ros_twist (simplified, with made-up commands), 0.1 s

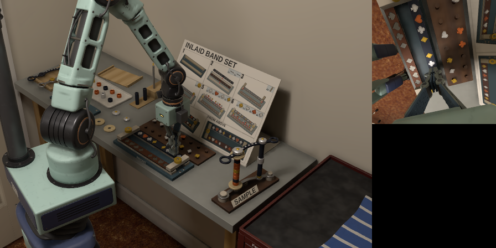R 388 70 46, 0 0 -100, 98 21 0, 0. Base. Camera -340 -1125 1093, 45 69 -56, 84 -54 0

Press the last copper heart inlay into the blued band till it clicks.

twist: {linear: {x: 0.013, y: 0.002, z: 0.037}, angular: {x: 0.02, y: -0.04, z: 0.10}}
gripper: {position: 0.020}
cmd_vel: {linear: {x: 0.000, y: 0.000}, angular: {z: 0.00}}
